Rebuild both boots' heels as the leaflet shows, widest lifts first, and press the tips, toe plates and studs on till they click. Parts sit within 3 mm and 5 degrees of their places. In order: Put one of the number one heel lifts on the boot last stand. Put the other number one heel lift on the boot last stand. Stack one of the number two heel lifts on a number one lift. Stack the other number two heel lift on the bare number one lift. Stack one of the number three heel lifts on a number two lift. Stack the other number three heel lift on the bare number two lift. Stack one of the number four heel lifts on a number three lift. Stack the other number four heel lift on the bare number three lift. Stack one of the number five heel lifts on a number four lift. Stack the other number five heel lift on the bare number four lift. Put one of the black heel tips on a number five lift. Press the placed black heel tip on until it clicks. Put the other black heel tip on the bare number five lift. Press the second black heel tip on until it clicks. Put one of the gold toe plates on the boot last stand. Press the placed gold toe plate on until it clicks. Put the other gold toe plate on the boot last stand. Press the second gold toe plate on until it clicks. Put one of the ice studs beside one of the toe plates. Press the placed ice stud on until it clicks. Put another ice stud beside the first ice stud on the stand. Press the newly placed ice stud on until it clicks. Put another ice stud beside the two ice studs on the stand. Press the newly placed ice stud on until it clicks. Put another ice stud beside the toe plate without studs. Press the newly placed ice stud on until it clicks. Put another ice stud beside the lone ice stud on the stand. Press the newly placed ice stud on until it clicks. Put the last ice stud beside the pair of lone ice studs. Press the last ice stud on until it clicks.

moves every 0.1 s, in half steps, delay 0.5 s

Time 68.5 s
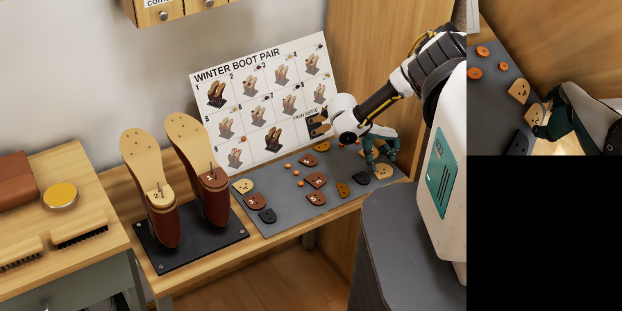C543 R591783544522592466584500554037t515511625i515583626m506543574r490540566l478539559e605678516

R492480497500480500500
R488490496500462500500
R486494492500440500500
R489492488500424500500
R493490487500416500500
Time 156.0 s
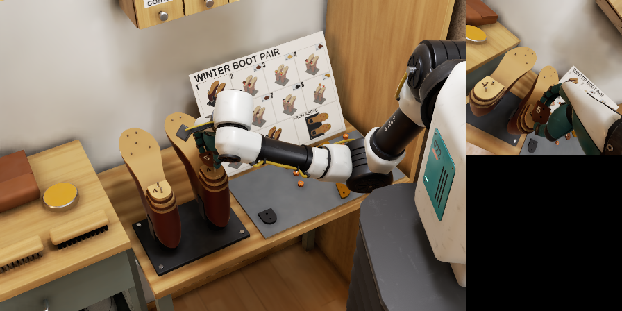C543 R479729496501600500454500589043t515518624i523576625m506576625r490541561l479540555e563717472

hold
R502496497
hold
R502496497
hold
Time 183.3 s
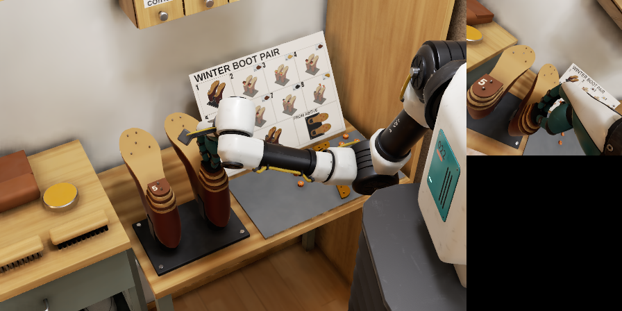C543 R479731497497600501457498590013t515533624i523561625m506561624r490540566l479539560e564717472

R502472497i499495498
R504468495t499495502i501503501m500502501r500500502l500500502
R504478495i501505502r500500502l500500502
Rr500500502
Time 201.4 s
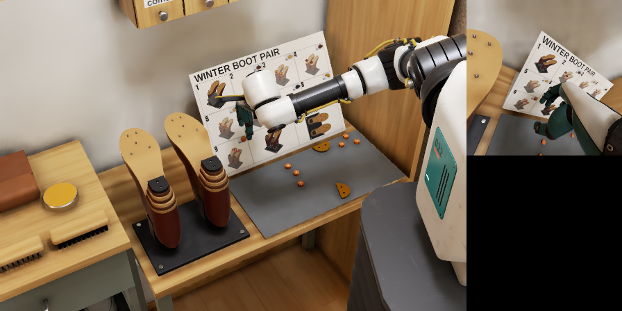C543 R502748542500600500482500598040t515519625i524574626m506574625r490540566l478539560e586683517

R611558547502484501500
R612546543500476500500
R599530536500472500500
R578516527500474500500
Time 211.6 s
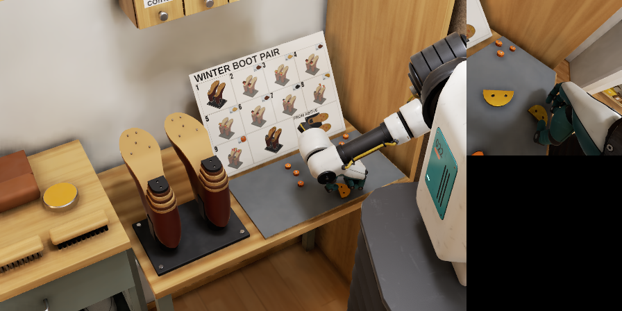C543 R563788525500600500594500533023t516520606i517573607m506543573r490540565l479539559e606699499

R500506497500502500500
R500510497
R500516497
R498516499t500502500i500499499
R497514498i500497499r500500499
R498508499t500503500i500497500r499500500
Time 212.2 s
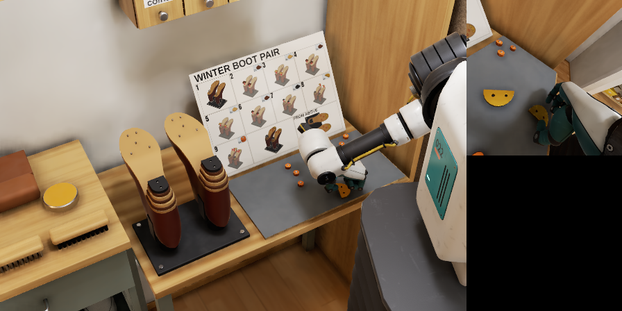C543 R563788525500600500594500534024t516520606i517574608m506544574r490540566l479539559e606699499

Ri500497500m500500499
Rt501506499i501494499m500500497r500500497l500500498
Rt501508498i501492498
Rt501508498i501492498m500500497l501500497
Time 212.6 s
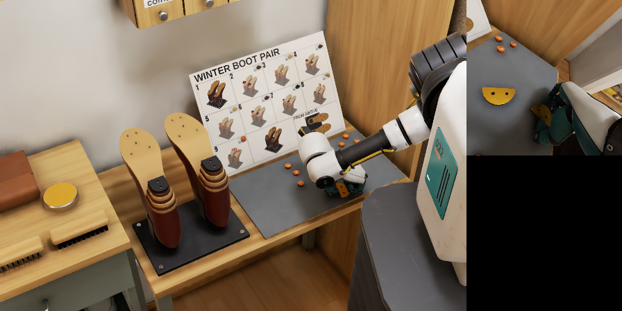C543 R563792525500600500595500533024t516520606i517574608m506544574r490540566l479539559e605701496

Rt501507498m500500497r500500497l501501497
R498492499i501493498m500500497r500500497
R500486497t501507498m500500497l500500498
R498480499t500508498i501492498m500500497r500500497l500500498
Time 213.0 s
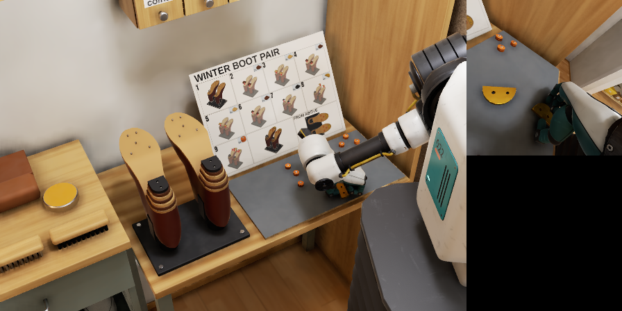C543 R563793525500600500595500533019t516523606i517570607m506544573r490540565l479539559e604702495

R500478497m500500497l500500498
R498480499
R498486499t501509497i501492497m500500497r500501498l500501498
R498492499
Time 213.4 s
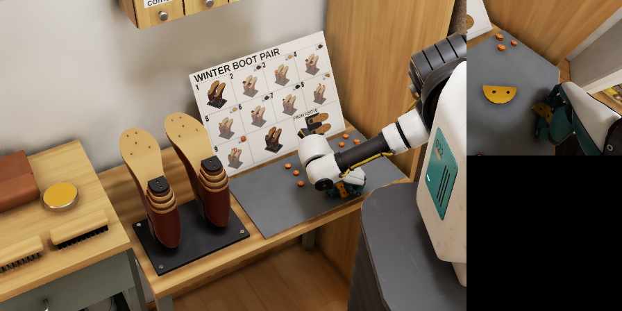C543 R563792525500600500595500533015t517525606i517568606m506544569r490540561l479540555e604702496

hold
Rm500501499r499501499l500501499
hold
hold
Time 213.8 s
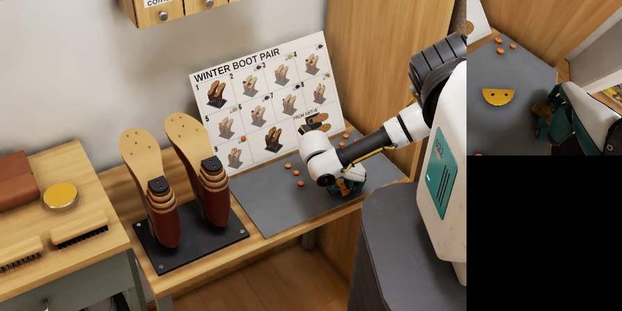C543 R563789525500600500594500533015t516525607i517567607m506544566r490540558l479540553e606700498

R491486498500494500500r500502499
R480470499500484500500
R457450499500468500500
R433432500500452500500
R410418500501440498500
R396410502501434498500
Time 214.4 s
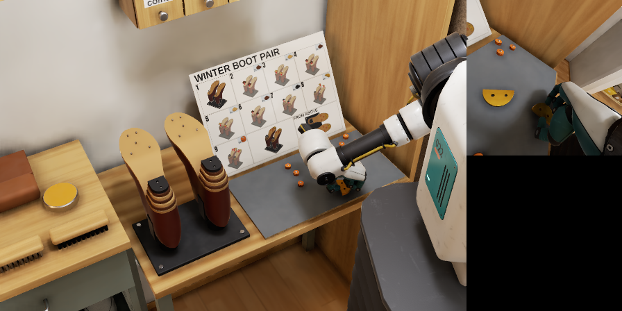C543 R563789525500600500595500533016t517525607i517567607m506545563r490541556l478542551e606699499

R389408501500436500500
R386410501500438500500
R383414502500444500500
R381414502500448500500
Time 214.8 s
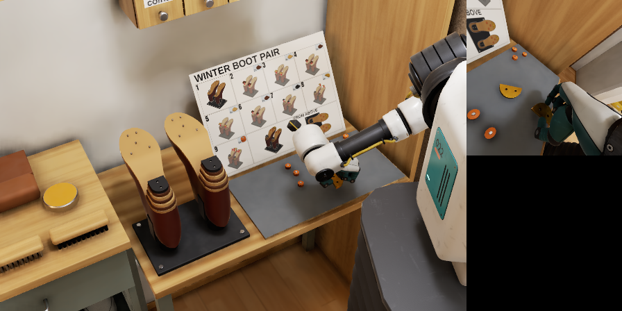C543 R556780525499600500586501551016t517525607i517567607m506545563r490543556l478542551e605697501

R381416502502454501500
R381420502502456501500
R378424500500460500500
R372426500500462500500
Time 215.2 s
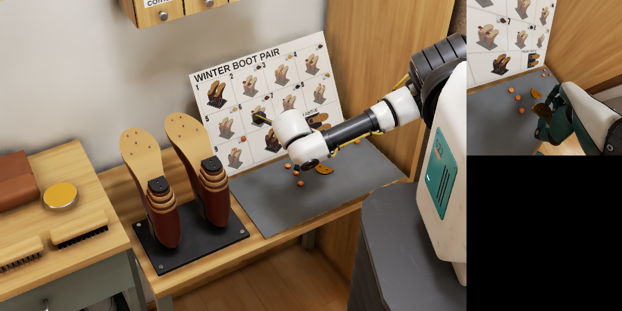C543 R534762525500600500555500583016t517525607i517567607m506545563r490543556l478542551e599695505

R372432500502464501500
R369438500502466501500
R368446499502468501500
R366454498502468501500
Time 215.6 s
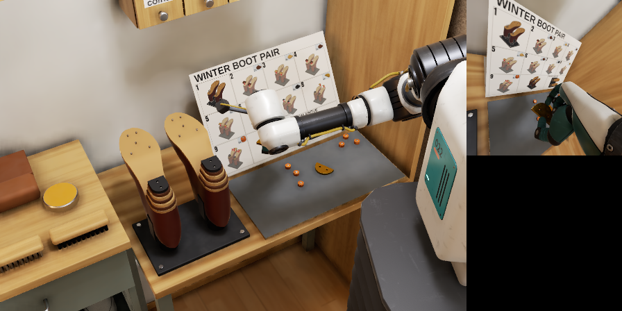C543 R511746526500600500525500597016t517525607i517567607m506545563r490543556l478542551e585699504

R362464497502464501500
R359474497502462501500
R360488496502458501500
R364504494500452503500
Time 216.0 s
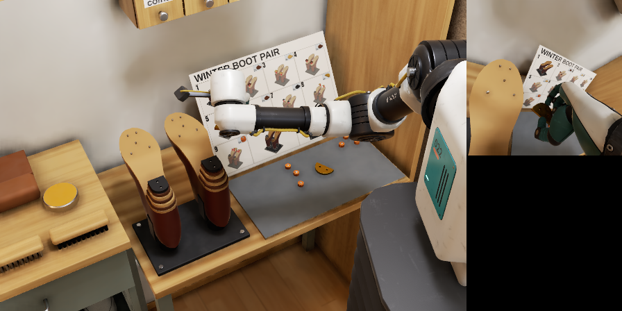C543 R485732527500600500500500600016t517525607i517567607m506545563r490543556l478542551e563705495

R384516495500454503500
R411526496500460503500
R447530496502472504500
R478532495500484503500
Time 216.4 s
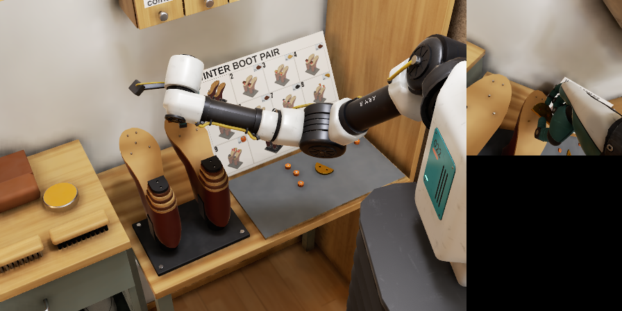C543 R453725527501600500472501596016t517525607i517567607m506545563r490543556l478542551e531698479

R497526498
R504516498
hold
hold
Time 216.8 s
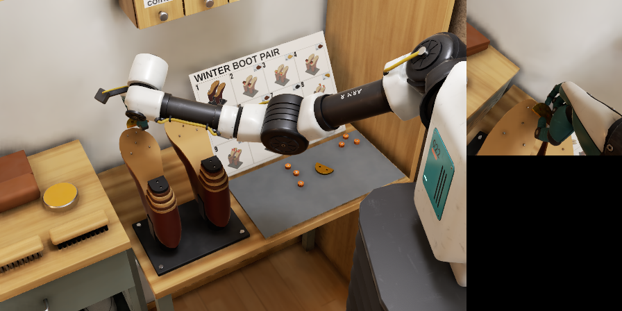C543 R433728526502600500448501585016t517525607i517567607m506545563r490543556l478542551e520689475

hold
hold
hold
R505496497
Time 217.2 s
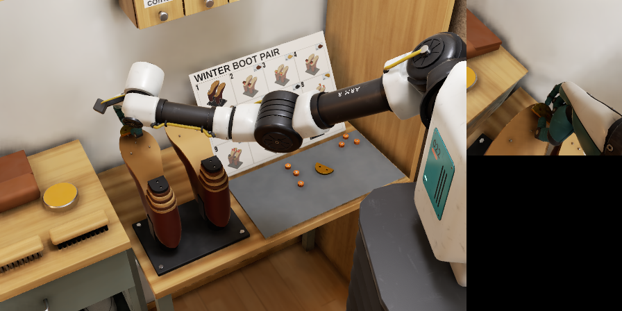C543 R429733526501600500442501581016t517525607i517567607m506545563r490543556l478542551e518687473

R507496498
hold
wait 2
R502496497
R502498497
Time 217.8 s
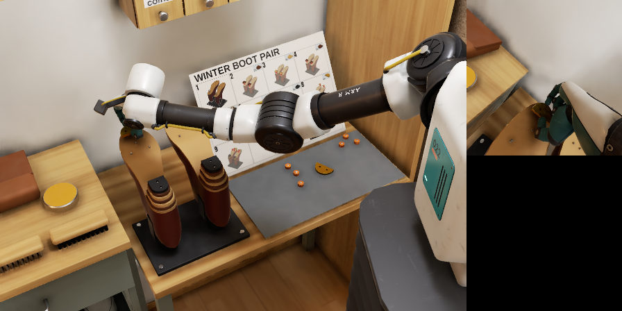C543 R429734526500600500442500581016t517525607i517567607m506545563r490543556l478542551e519688474

R502502497
R504504498
R504504498
R502504497
hold
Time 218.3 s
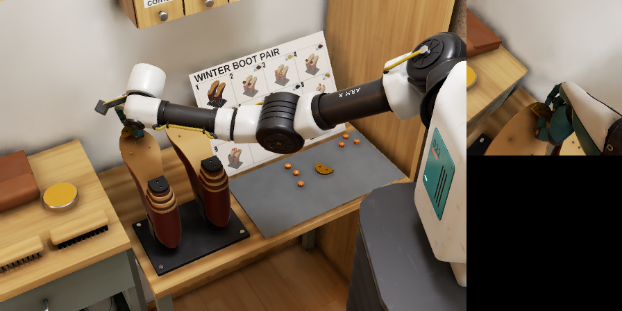C543 R430734526500600500442500581016t517525607i517567607m506545563r490543556l478542551e519688474

R502498497
R504496498502500501500
hold
hold
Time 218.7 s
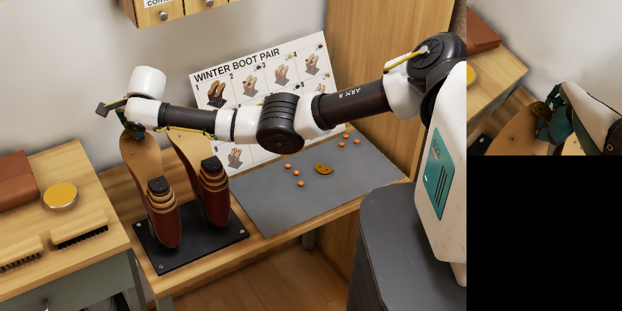C543 R430736526501600500442501581016t517525607i517567607m506545563r490543556l478542551e519688474

hold
Rt500504499i500496499
Rt500501500i500499500
Rt500498500i500502500
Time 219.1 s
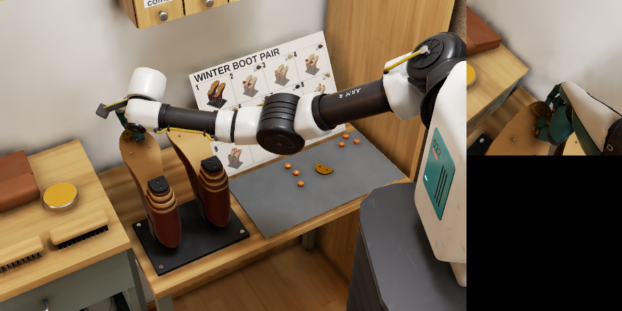C543 R430736526500600500442500581015t517525607i517567607m506545563r490543556l478542551e519688473

Rt500497500i500503500
R502496497
hold
R502492497m500499505r500499502l500499501
R502484497m500500506r500498506l501498505
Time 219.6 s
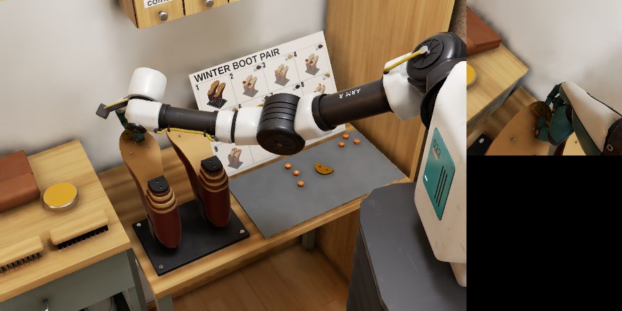C543 R430736526500600500442500581016t517525607i517568608m506545563r490543556l478542551e519688473

R505480497m500500507r500499505l500499504
R505484497m500500506r500499503l500499503
Rm500499505r500498504l501498503
Rl501498503
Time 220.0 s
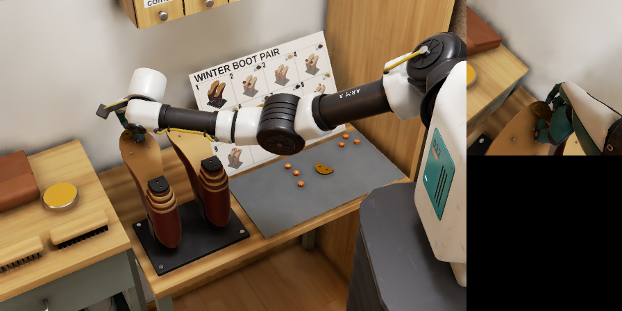C543 R430736526500600500442500581020t517523607i517571608m506544564r490543556l478542551e519688473

Rt500505500i500495500m500500502r500500505l501500504
Rr500501503
Ri500495500
Rt501503499i501495500
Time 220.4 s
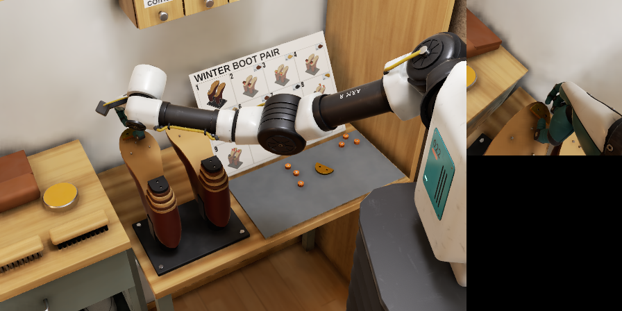C543 R430734525500600500442500581020t517522607i517571608m506544571r490541561l478540555e519689474

Ri501495500
Ri501495500
Rt500502500i500495500
Rt500503500i500495500
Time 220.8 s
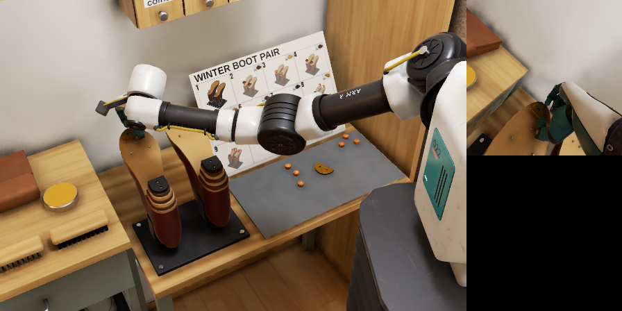C543 R430734525500600500442500581013t517527607i517566608m506544574r490540566l479539559e519689474

Rt500504500i500495500
Rt500504500i501495500
Rt500504500i501495500
Rt500504500i501495499
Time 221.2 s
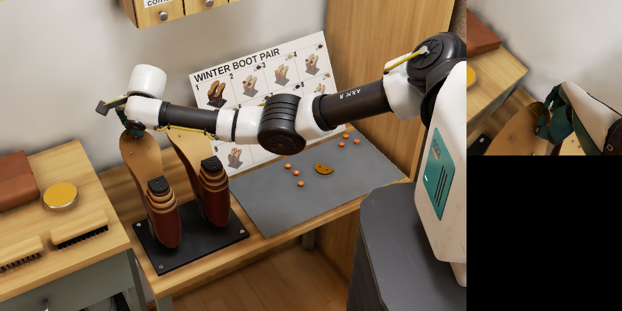C543 R430734525500600500442500581009t518529606i518561608m506544574r490540566l479539559e519689474

hold
Rt500503500i500498500
Rt500503500
R504502498t500503500i500499500
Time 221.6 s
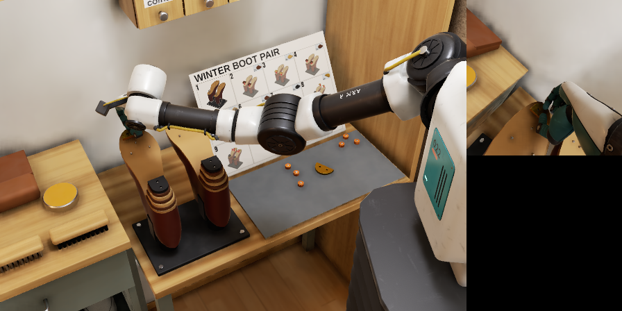C543 R430734525500600500442500581001t518533606i519556608m506544574r490540566l479539559e519689474

R504512498t500504500
R502522497t500505500
R504528495
R504534495t500502500i500501501
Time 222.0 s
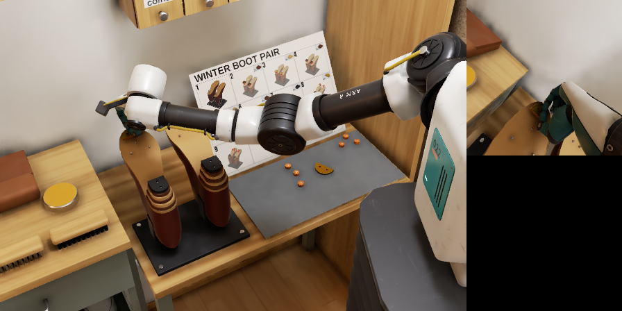C543 R430734525500600500442500581000t518537606i519552608m506544574r490540566l479539559e519689474

R505538497t501507496i501493496m500500499r500500498l500500499
R502538497t503515490i503485491m500500497r500500497l500500497
R505534497t504521486i505480487
R505520494i504481488m500500497r500500497
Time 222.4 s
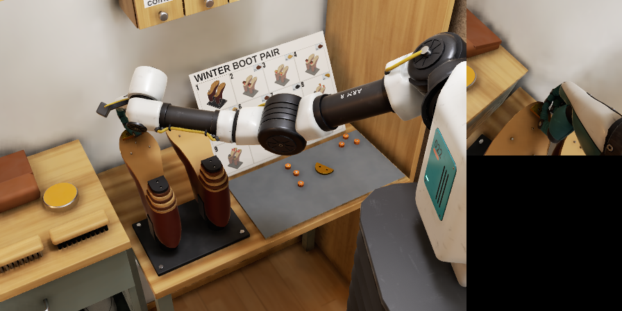C543 R430735525499600501442498581000t517540606i519552607m506544574r490540566l479539559e519688473

R505504494m500500497r500500497l501501498
R505488494m500500497l501501498
R505472494i505481486m500500497r500500497l501501498
R505466494t504521484i505480484m500500497r500500497l500500498
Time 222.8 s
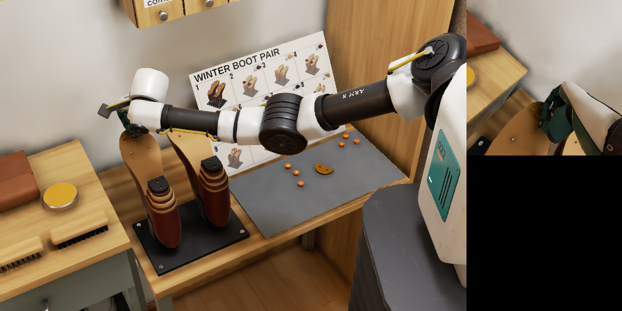C543 R430735526498600501442498581000t518540604i520551605m506544572r490540564l479539558e519688473

R505468497t504522484m500500497l500500498
R505482497m500500497r500501497l500500498
Rm500500497l500501498
hold
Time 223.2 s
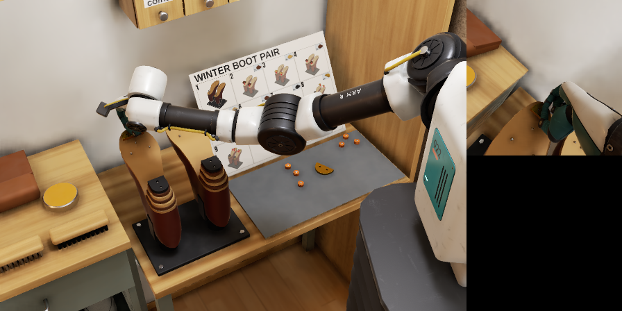C543 R430734526500600500442500581000t517541606i520550607m506544568r490540561l479540555e519689474

Rt504521485i505481485m500501498r499501498l500501499
Rt503516488i504486489m500501497r499501497l500501498
Rt502512492i503490493
Rt501507494i501494495m500501497r500501498l500501498
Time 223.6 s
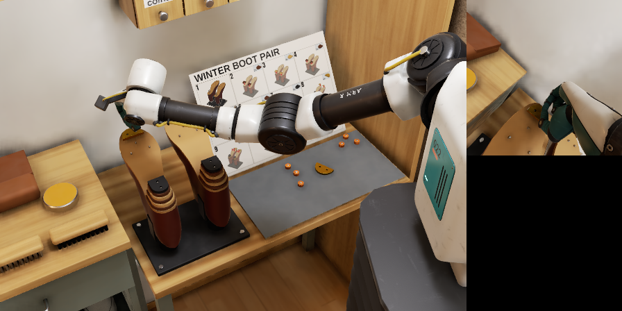C543 R430730525500600500442500581000t517541606i519550607m506544565r490541558l479540553e519689474

Rt501504496i501497497r500501498
Rt500501497i500500498m500500501r500500501l500499501
Rt500495500i498506501m500498508r500498506l501498505
Rt500491501i498511502m500498512r500498511l501497506
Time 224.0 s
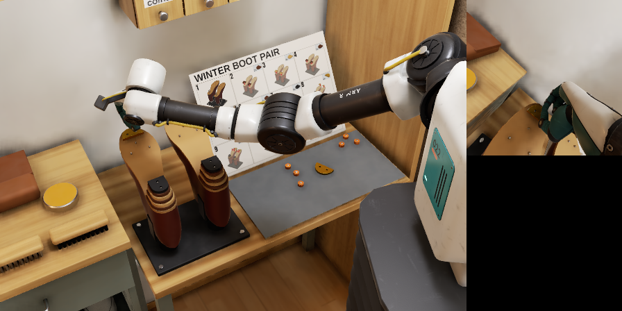C543 R430730525500600500442500581000t517541606i519550607m507545562r490542555l478542551e519688474

Ri499511502m500499508l501498509
Rt500495501i499507501m500500506
R504494498t500494501i498507500m500500504r500500502
R511490493500490500500t499487500i497515500r500500502
